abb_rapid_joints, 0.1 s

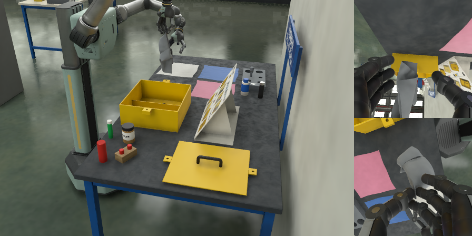R joints 147 -3 -122 80 -70 62 2, 500 28 369, -1 -1 -100, -97 25 0, 0, tips 0 -6 144, 23 22 146, 0 11 147, -23 -3 145. L joints 113 69 -116 106 -45 43 -37, 510 213 186, 0 -76 -65, 100 0 1, 60, tips 0 40 145, 23 -38 146, 0 -38 147, -23 -38 146. Torso joints 665. Base. Camera 969 -1943 912, -17 85 -49, 98 21 1
T_ROB_R: MoveAbsJ [146.8,-3.0,-121.7,79.7,-69.8,61.9,1.7], vmax, fine, tool0;
T_ROB_R: g_MoveTo 0.0;
T_ROB_R: Set_thumb [0.0,-5.8,143.9];
T_ROB_R: Set_index [23.0,21.9,146.0];
T_ROB_R: Set_middle [0.0,11.2,147.2];
T_ROB_R: Set_ring [-23.0,-3.4,145.0];
T_ROB_L: MoveAbsJ [113.0,68.5,-115.9,106.2,-45.0,43.0,-36.7], vmax, fine, tool0;
T_ROB_L: g_MoveTo 59.8;
T_ROB_L: Set_thumb [0.0,39.8,144.8];
T_ROB_L: Set_index [23.0,-37.8,146.4];
T_ROB_L: Set_middle [0.0,-37.7,146.5];
T_ROB_L: Set_ring [-23.0,-37.9,146.4];
Set_torso [665.2];
Set_base [0.0,0.0,0.0];

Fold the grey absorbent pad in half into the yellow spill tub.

T_ROB_R: Set_thumb [0.0,-0.7,141.8];
T_ROB_R: Set_index [23.0,22.5,146.1];
T_ROB_R: Set_middle [0.0,5.5,145.2];
T_ROB_R: Set_ring [-23.0,-3.6,144.9];
T_ROB_L: g_MoveTo 60.4;
T_ROB_L: Set_thumb [0.0,40.2,144.8];
T_ROB_L: Set_index [23.0,-38.5,146.3];
T_ROB_L: Set_middle [0.0,-37.8,146.6];
T_ROB_L: Set_ring [-23.0,-38.4,146.5];
Set_base [0.1,0.0,0.0];
